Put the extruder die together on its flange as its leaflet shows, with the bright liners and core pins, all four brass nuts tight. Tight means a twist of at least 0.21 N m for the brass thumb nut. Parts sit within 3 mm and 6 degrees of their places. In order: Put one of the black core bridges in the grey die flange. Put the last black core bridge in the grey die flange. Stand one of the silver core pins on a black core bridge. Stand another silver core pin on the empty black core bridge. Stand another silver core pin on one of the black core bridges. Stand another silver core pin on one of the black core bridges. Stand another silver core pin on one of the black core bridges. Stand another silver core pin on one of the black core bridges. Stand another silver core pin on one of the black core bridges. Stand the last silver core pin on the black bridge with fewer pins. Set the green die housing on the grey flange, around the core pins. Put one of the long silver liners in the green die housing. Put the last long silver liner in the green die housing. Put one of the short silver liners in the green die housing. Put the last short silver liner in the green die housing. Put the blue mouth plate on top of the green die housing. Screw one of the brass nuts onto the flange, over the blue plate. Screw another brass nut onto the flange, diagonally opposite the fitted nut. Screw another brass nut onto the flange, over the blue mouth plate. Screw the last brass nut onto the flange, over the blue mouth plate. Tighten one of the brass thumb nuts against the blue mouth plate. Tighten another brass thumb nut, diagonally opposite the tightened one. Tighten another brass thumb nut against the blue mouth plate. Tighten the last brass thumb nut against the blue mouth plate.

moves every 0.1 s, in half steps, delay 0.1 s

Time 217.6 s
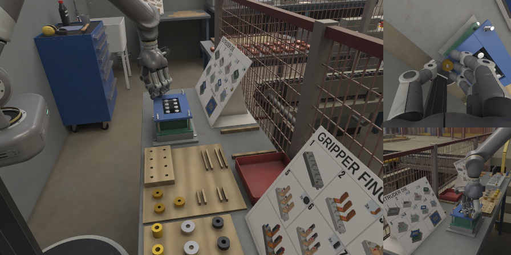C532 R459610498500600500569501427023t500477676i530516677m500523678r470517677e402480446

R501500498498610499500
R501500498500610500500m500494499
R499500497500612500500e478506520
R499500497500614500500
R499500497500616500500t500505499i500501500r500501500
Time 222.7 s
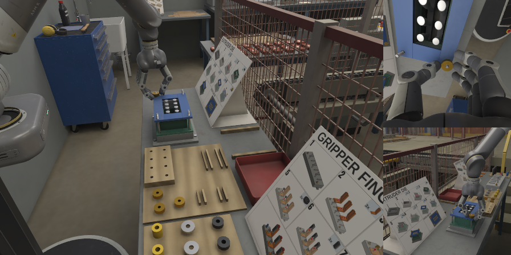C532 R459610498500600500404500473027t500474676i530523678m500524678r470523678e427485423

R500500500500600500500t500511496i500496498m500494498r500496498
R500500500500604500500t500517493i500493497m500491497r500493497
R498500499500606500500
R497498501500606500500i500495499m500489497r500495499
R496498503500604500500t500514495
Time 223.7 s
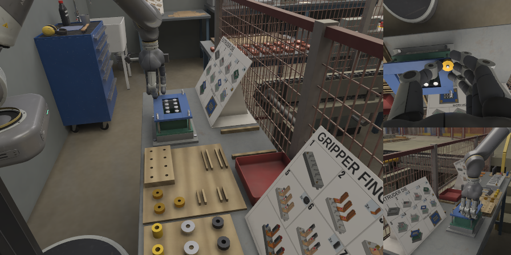C532 R459610498499600500511500599022t500478675i530514675m500524678r470513675e415481433

R500498504500610500500t500509497
R501498503500610500500t500508497m500492498
R501498503500610500500i500501500r500501500
R501498503500610500500
R504500502500610500500t500507498
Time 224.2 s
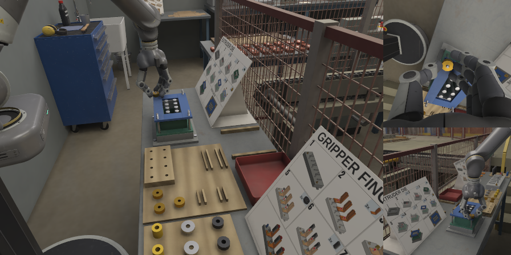C532 R459610498500600500592500540023t500477675i530516676m500523678r470515676e409480439

R502498501500610500500
R502498501500610500500t500508497
R503500499500610500500t500509497
R503500499500610500500
R501498498500610500500
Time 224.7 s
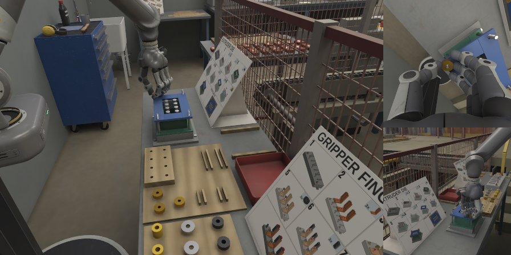C532 R459610498500600500580500440023t500477676i530516676m500523678r470516676e402480445

R501498498498610499500
R501500498498610499500
R501500498500612500500
R499498497500614500500
R499500497500614500500t500508497
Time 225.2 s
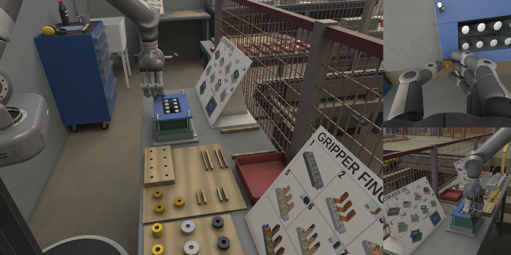C532 R459610499500600500486500401023t500477676i530516676m500523678r470516676e395482452

R499500497500614500500e475510525
R499498497500590500500
R499500497500542500500
R498498499500510500500
hold
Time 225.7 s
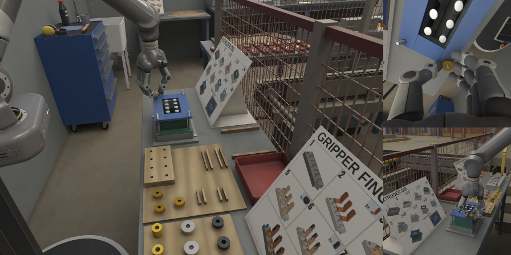C532 R459610498500600500417500445023t500477676i530516676m500523678r470516676e390484458

hold
Rt500504499m500496499
Rt500499500m500499500
Rt500498500i500502500m500502500r500502500
R498500499t500498500i500503500m500503500r500503500
Rt500497500i500505500m500504500r500505500
Rt500492500i500510501m500508500r500511501
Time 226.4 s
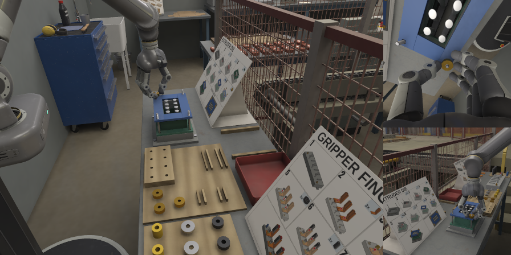C532 R459610498500600500417500445027t500474676i530518676m500525679r470517676e389484458

Rt500491499i500511501m500505499r500511501
Rt500494499i500509501r500509501
Rt500498500i500505501m500501500r500505501
Ri500503501r500503501
hold
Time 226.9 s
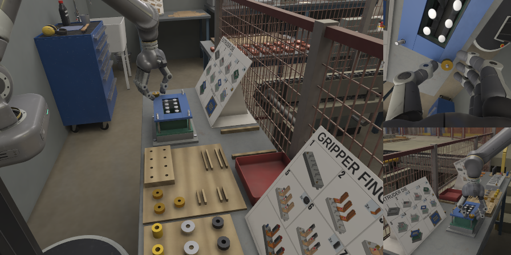C532 R459610498500600500417500445042t500466676i530530678m500532678r470530678e389484458

hold
R499472497
R502446492
R507438470
R512446449500494500500
R514466441497466501500
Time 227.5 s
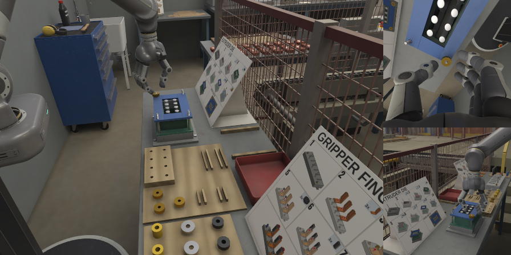C532 R460601495500600501417501445042t500467676i530531678m500532678r470531678e387479453

R512484441497434501500
R515496440500418500500
R516502434500414500500
R516508426500412500500
R517512420500412500500
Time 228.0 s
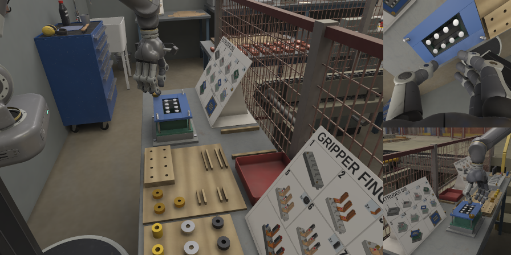C532 R464596479500600500462500408042t500467676i530531678m500532678r470531678e391473439

R520516415498414499500
R519518412498416499500
R519518412499418502500
R520518415499418502500
R519518417500420500500
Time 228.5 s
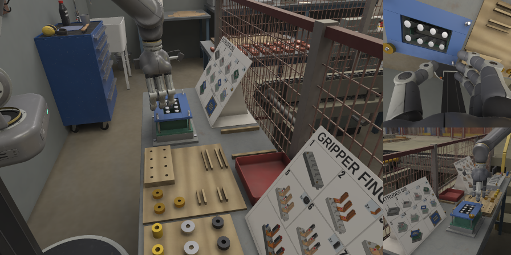C532 R468601455500600500541500409042t500467676i530531678m500532678r470531678e397470427

R517518416500420500500
R518518414500420500500
R520518415498420499500
R520518415498420499500
R519518417500420500500
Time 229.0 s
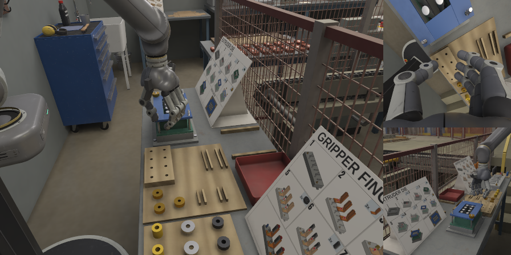C532 R474606432500600500593500464042t500467676i530531678m500532678r470531678e403469417

R519518417500420500500
R520518415500420500500
R520518415498420499500
R520518415498420499500
R519518417500420500500
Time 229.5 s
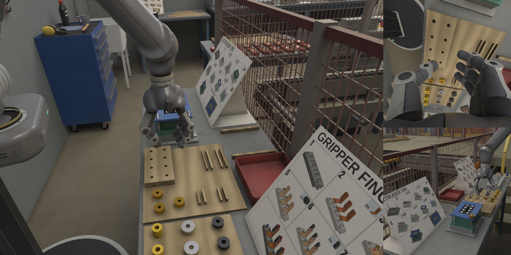C532 R479611409500600500592500539042t500467676i530531678m500532678r470531678e410471407

R519520417500418500500
R518520418500418500500
R517522425498416499500
R513526434498416499500
R512530445500432500500
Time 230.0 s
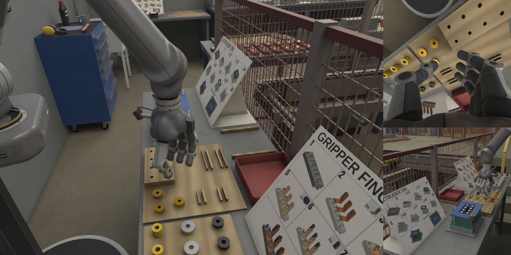C532 R484617386500600500537500593042t500467676i530531678m500532678r470531678e418475393

R511534451500460500500
R509540464499482497500
R505544478
R501532489500500500500
R500514496
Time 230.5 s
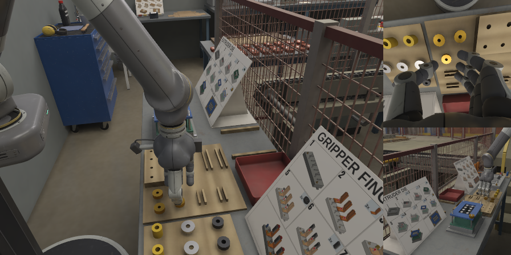C532 R486627375500600500502500600042t500467676i530531678m500532678r470531678e425481384

hold
hold
hold
hold
R499514502
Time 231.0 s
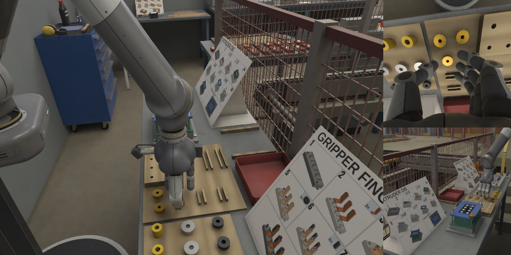C532 R486629374500600500503500600042t500467676i530531678m500532678r470531678e426482383

R499528502
R499532502
R500524500
R498512499
hold
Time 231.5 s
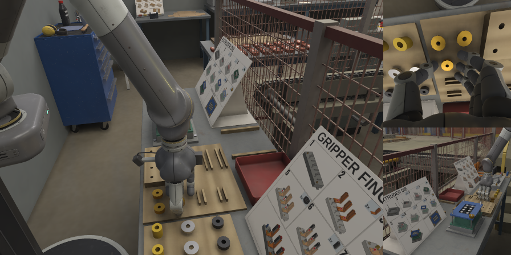C532 R486635374500600500503500600042t500467676i530531678m500532678r470531678e430485383

hold
Rt500504500i500496500m500495500r500496500
Rt500512500i500488500m500488500r500489500
Rt500505499i500497499m500497499r500497499
Rt500502500i500498500m500497500r500498500
Rt500501500i500499500m500498500r500499500
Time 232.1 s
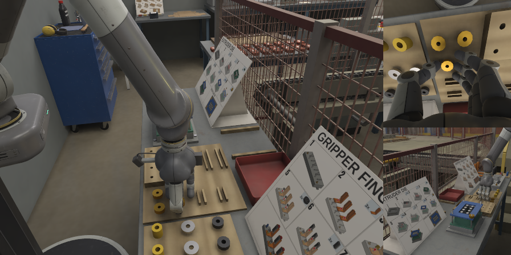C532 R486635374500600500503500600028t500473676i530524678m500525678r470524678e430485383

Rt500510497i500494499m500493499r500494499
Rt500517494i500490497m500490497r500490497
Rt500520492i500490497m500488496r500489497
Rt500517494m500486496r500493498
Rt500514495i500496499m500482494r500496499
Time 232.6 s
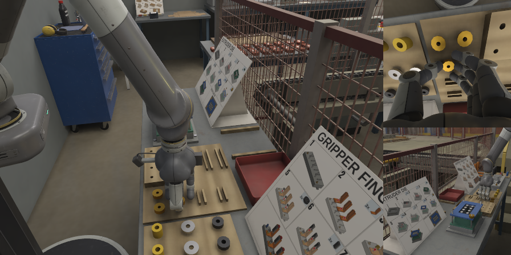C532 R486635374500600500503500600024t500479674i530516675m500527679r470516676e430485383

Rt500511497m500479494
Rt500509497i500499500m500481494r500499500
Rt500508498i500500501m500483495r500500501
R499496502t500507498i500501501m500485496r500501501
R500478504t500506498i500502501m500486496r500502501
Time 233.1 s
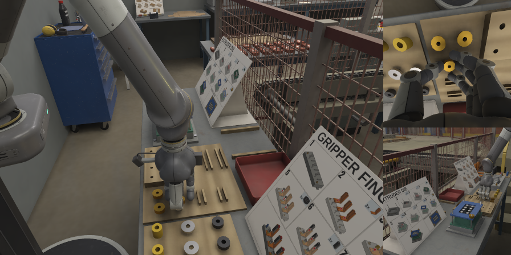C532 R486635374500600500503500600024t500481674i530513675m500528679r470513675e430485383

R501460510498496499500t500505499i500502501r500502501
R504454534498478499500t500503499i500503501m500487497r500503501
R505460562500460500500t500503499m500488497
R507464582500448500500t500503499i500502501r500502501
R508466593500442500500m500489497
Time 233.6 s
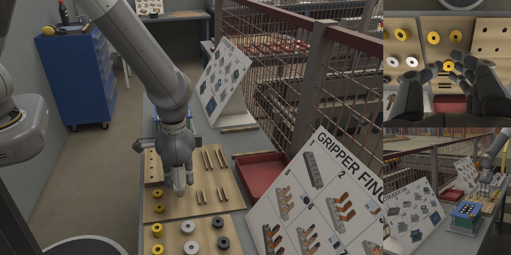C532 R487626382500600500487500599025t500478675i530516676m500526679r470516677e425480386

R509466596500440500500i500501500m500488496r500501500
R509468596500440500500r500501500
R507468595499440502500t500504499i500501500m500490497
R506466597501440503500
R509466596502440501500t500506498m500489497
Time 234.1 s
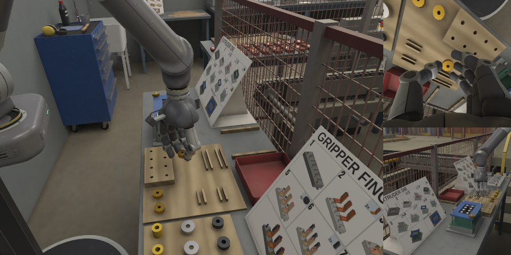C532 R489617408500600499435501576025t500477676i530517677m500525679r470517677e421477393

R509468596502440501500
R507468595500440500500t500507498i500499500r500499500
R507468595500442500500
R507466595500442500500
R509468596502440501500
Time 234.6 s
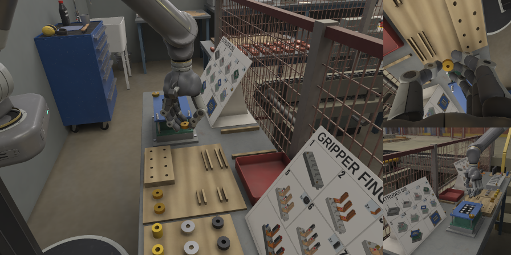C532 R491608434500600499404500528025t500477676i530517677m500525679r470517677e422477399

R508470593502440501500e514512528
R507476586501444498500
R505496562501462498500t500505498i500501500m500491497r500501500
R502514533502482501500
R503514511502494501500m500490497
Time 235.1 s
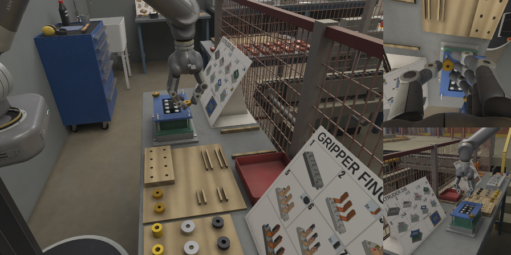C532 R493602458500600500403500478025t500477676i530517677m500525679r470516677e427481406

Rt500506498m500489497
R498500499t500507498i500499500r500499500
Rt500508498
hold
Rm500488497
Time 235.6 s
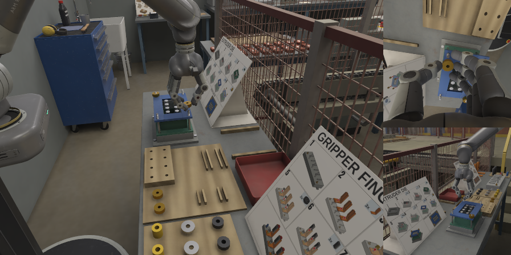C532 R493604459500600500403500475025t500477676i530517677m500525679r470517677e428482406

Rt500506498m500490497
Rt500505498r500501500
Ri500501500
Rt500504499m500491497
Rm500490497
R503500495496500503500t500505498m500489497
R505500487494500506500t500506498
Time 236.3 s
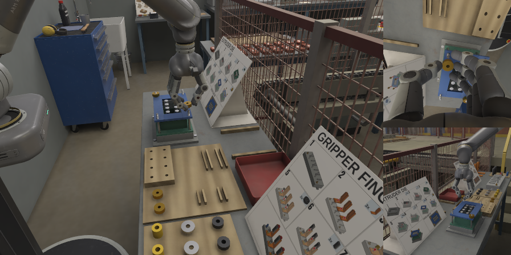C532 R493604459500600500403500475025t500476676i530517677m500525679r470517677e428482406

R505502487496500507500
R505502487i500499500
R502502492t500507498r500499500
R502502496
R501506498
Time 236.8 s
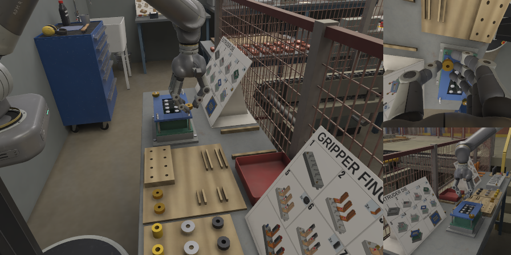C532 R494604456496600498403496475025t500476676i530517677m500525679r470517677e430484406

R501506498t500506498
R498506499
R500506500i500501500m500491497r500501500
R500506500t500505498
hold
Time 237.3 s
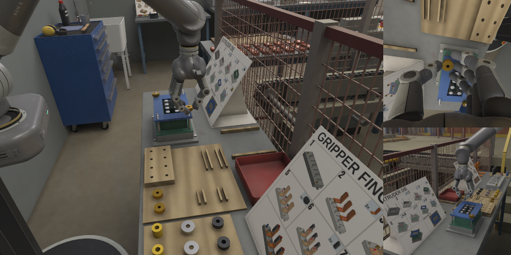C532 R494606456496600498403496475025t500477676i530517677m500525679r470516677e431484406

Rm500489497
Rt500506498i500499500r500499500
Rt500507498m500488497
Rt500508498
R500500500499500497500
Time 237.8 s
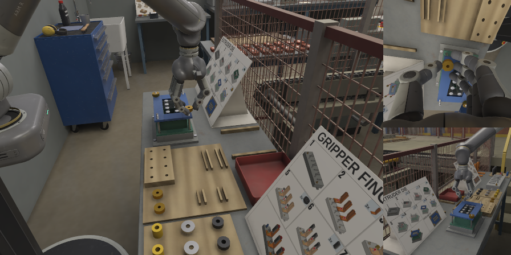C532 R494606456496600498403495475025t500477676i530517677m500525679r470517677e431484406

R500504500503500495500t500507498m500490497
R497508501506500494500t500505498
R498510499503500495500t500504499i500501500m500490497r500501500
R499512497502504496500
R500508500501520498500t500504499
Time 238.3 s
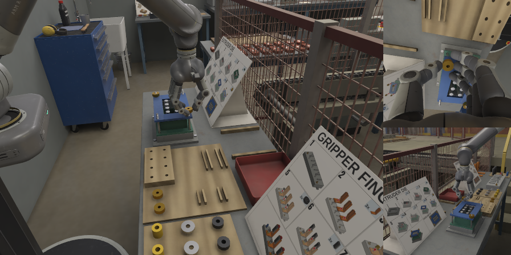C532 R494608456500600500403500475025t500477676i530516677m500525679r470516677e430483405

R501504498500540500500m500491497r500501500
R500502500500570500500
R500502500500594500500m500490497
R501500498500606500500
R499500497500608500500
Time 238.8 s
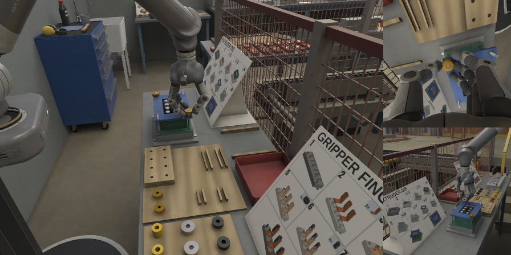C532 R494609455500600500403500526024t500477676i530517677m500524678r470518677e428483409

R498500499500606500500
R498500499500606500500
R498500499500608500500t500505498
R498500499500608500500
R497500501500606500500
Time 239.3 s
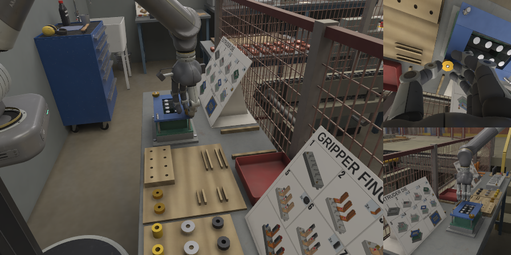C532 R493609455500600500472500596023t500477676i530517677m500524678r470518677e425481416

R497500501500606500500
R499500502500606500500t500506498m500491497r500499500
R499500502500606500500i500499500
R499500502500608500500
R499500502500608500500
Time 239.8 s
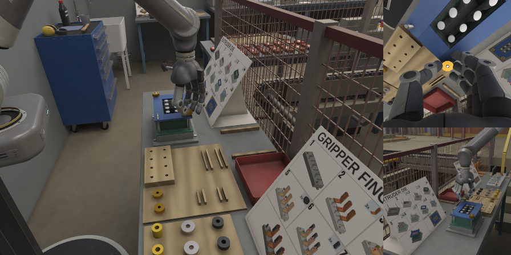C532 R493609455500600500568500574023t500477676i530517677m500523678r470517677e421481423

R499500502500608500500
R501500503500610500500
R501500503500610500500
R501500503500612500500
R501500503500612500500t500505499i500501500m500491498
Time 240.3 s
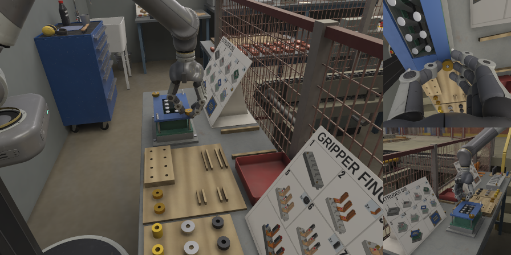C532 R493609456499600500598501478023t500477676i530516677m500523678r470517677e418481431

R501500503500612500500
R502500501500612500500e481510542
R502500501498612499500m500492498
R502500501498612499500t500504498r500501500
R502500501500612500500t500503499
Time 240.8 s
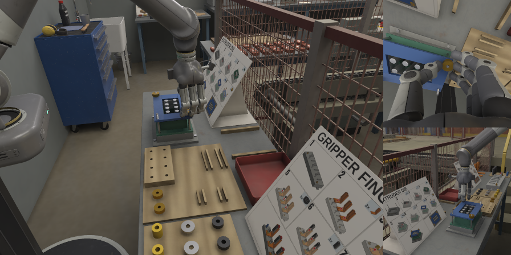C532 R493609456500600500527500404023t500477676i530517677m500524679r470517677e414484442

R503502499500612500500m500493498
R503502499500612500500
R501500498500612500500m500492497
R501500498500612500500
R501502498498612499500
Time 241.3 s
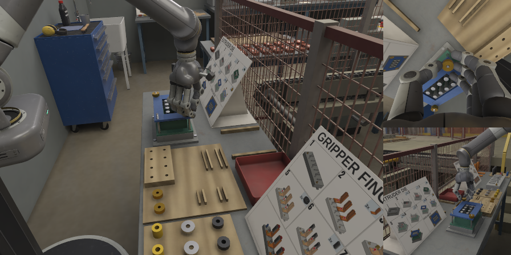C532 R494609456500600500428500431024t500477676i530517677m500524679r470518677e409489453

R500502500498612499500t500504498m500491497
R500500500500594500500
R500500500500550500500t500505498r500499500
R500500500500514500500t500506498i500499500m500490497
Rt500507498r500498500
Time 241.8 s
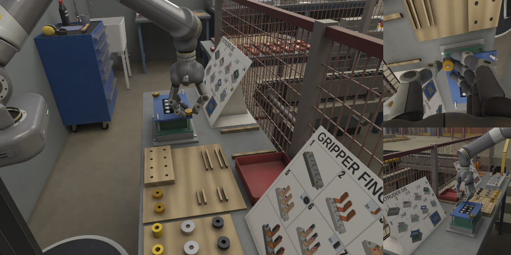C532 R494609455500600500401500510023t500477676i530517677m500524678r470518677e405497464

hold
R500500500500496500500t500504499m500494499r500499500
R497500501500490500500t500501500m500499500r500501500
R496500503500474500500t500498500i500502500m500501500r500502500
R497500501500448500500t500497500i500504500m500502500r500504500
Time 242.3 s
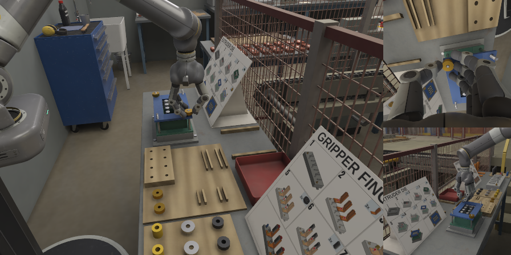C532 R494609455500600500400500508024t500477676i530517677m500524679r470516677e405496464

R498500499500420500500t500497500i500505500m500504500r500505500
R498500499500398500500t500497499i500505500m500505499r500505500
R499498497500388500500t500497499m500502499
R501498498500384500500i500503500r500504500
R500498500500384500500t500499500i500503500m500499500r500504500
